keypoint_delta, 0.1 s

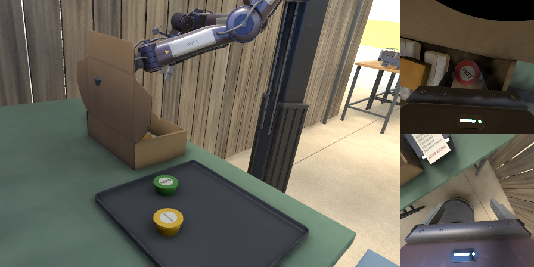R -115 257 1193, -24 97 -9, -32 0 95, 110. L -231 376 852, -16 97 -21, -79 1 61, 56. Base. Camera 408, 4 39 92, 99 -11 0

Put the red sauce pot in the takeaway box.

R500500500 L501507501486499509510500490 B500500500
